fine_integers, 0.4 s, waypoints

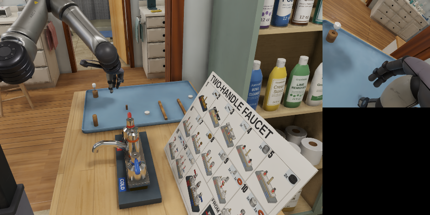R 224 -439 994, 5 12 -99, 91 -42 0, 28, tips 13 19 105, 20 60 105, 5 59 105, -8 34 55. Base. Camera -715 -450 1438, 85 -16 -50, -19 -98 -1
22431,-43864,99434,-25813,-16562,-1591,2795,1258,1895,10465,1986,5963,10517,529,5938,10499,-817,3391,5502,0,0,0

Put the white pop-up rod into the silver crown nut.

36105,-36366,97674,-20256,-23838,-184,2704,1275,1932,10509,1992,5981,10520,527,5945,10496,-819,3386,5488,-9,-14,-5
